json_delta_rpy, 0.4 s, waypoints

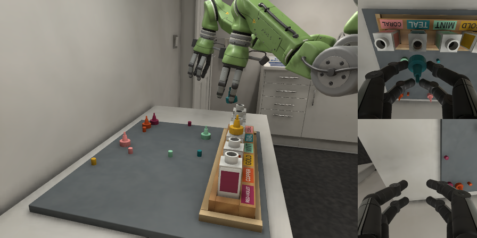R 590 -396 206, 23 -8 -97, 16 99 -4, 33, tips 18 -24 146, 18 24 146, -18 24 147, -18 -25 147. L 449 -120 188, 17 -2 -99, 2 100 -2, 29, tips 18 22 147, 18 -23 146, -18 -11 143, -18 11 143. Base. Camera 403 652 355, 23 -92 -31, -97 -25 2

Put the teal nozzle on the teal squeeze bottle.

{"right": {"position": {"x": 0.5, "y": 0.0, "z": -0.4}, "thumb": {"thumb_x": -0.1, "thumb_y": -0.3, "thumb_z": -0.1}, "index": {"index_x": 0.0, "index_y": 0.4, "index_z": 0.3}, "middle": {"middle_x": 0.0, "middle_y": 0.4, "middle_z": 0.1}, "ring": {"ring_x": 0.0, "ring_y": -0.5, "ring_z": 0.2}}, "left": {"position": {"x": -21.8, "y": 0.9, "z": -18.2}, "rotation": {"roll": 1.2, "pitch": 2.4, "yaw": 2.7}, "grip": 0.11, "thumb": {"thumb_x": 0.0, "thumb_y": -5.5, "thumb_z": -1.5}, "index": {"index_x": 0.0, "index_y": 7.4, "index_z": -2.0}, "middle": {"middle_x": 0.0, "middle_y": -4.1, "middle_z": 1.0}, "ring": {"ring_x": 0.0, "ring_y": 4.0, "ring_z": 1.4}}}
